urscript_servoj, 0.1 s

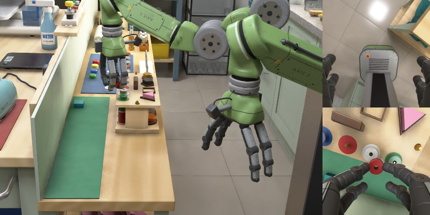R joints 49 -3 47 69 115 152 -13, 354 -520 137, -3 1 -100, 19 98 0, 18, tips 18 -17 147, 18 17 147, -18 24 147, -18 -23 146. L joints -27 -34 77 69 120 147 -122, 387 38 162, 0 0 -100, 0 -100 0, 126, tips 18 74 147, 18 -74 147, -18 -74 147, -18 74 147. Torso joints 771. Base. Camera 1023 626 636, -55 -74 -40, -81 58 4
servoj([0.8564, -0.0559, 0.8241, 1.2035, 2.0091, 2.6608, -0.2209]) # right
rq_move(218) # right
set_thumb([0.018, -0.017, 0.147]) # right
set_index([0.018, 0.017, 0.147]) # right
set_middle([-0.018, 0.024, 0.147]) # right
set_ring([-0.018, -0.023, 0.146]) # right
servoj([-0.4785, -0.5895, 1.3523, 1.1996, 2.0994, 2.5742, -2.1352]) # left
rq_move(0) # left
set_thumb([0.018, 0.074, 0.147]) # left
set_index([0.018, -0.074, 0.147]) # left
set_middle([-0.018, -0.074, 0.147]) # left
set_ring([-0.018, 0.074, 0.147]) # left
set_torso([0.771])
set_base([0.000, 0.000, 0.0000])

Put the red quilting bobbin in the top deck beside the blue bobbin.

servoj([0.9561, -0.0267, 0.8087, 1.1764, 2.0349, 2.6184, -0.2884]) # right
rq_move(248) # right
set_thumb([0.018, -0.008, 0.144]) # right
set_index([0.018, 0.005, 0.143]) # right
set_middle([-0.018, 0.024, 0.146]) # right
set_ring([-0.018, -0.024, 0.147]) # right
